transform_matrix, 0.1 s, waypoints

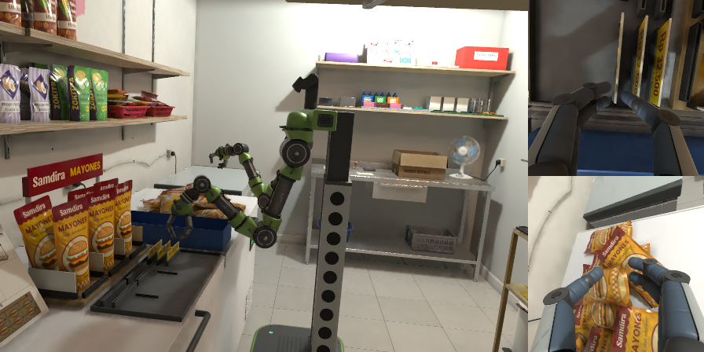R 588 -525 1104, 49 -60 -63, -87 -26 -43, 34, tips 0 -26 146, 12 25 146, -12 25 146. L 526 370 926, 0 34 -94, 100 0 0, 14, tips 0 16 145, 12 -15 147, -12 -15 146. Base. Camera 14 1954 1477, 11 -98 -17, -99 -12 6
right matrix: -0.096 -0.868 0.487 0.588 -0.754 -0.256 -0.604 -0.525 0.649 -0.426 -0.630 1.104; gripper: 0.034; thumb: 0.000 -0.026 0.146; index: 0.012 0.025 0.146; middle: -0.012 0.025 0.146
left matrix: -0.001 1.000 0.001 0.526 0.940 0.001 0.342 0.370 0.342 0.002 -0.940 0.926; gripper: 0.014; thumb: 0.000 0.016 0.145; index: 0.012 -0.015 0.147; middle: -0.012 -0.015 0.146
base: 0.000 0.000 0.000

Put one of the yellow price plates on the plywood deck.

right matrix: -0.095 -0.870 0.484 0.588 -0.754 -0.254 -0.605 -0.525 0.649 -0.422 -0.632 1.104; thumb: 0.000 -0.027 0.145; middle: -0.012 0.026 0.146
left matrix: 0.003 1.000 -0.007 0.526 0.938 -0.001 0.347 0.370 0.347 -0.007 -0.938 0.900; middle: -0.012 -0.015 0.147
base: 0.000 0.001 0.000
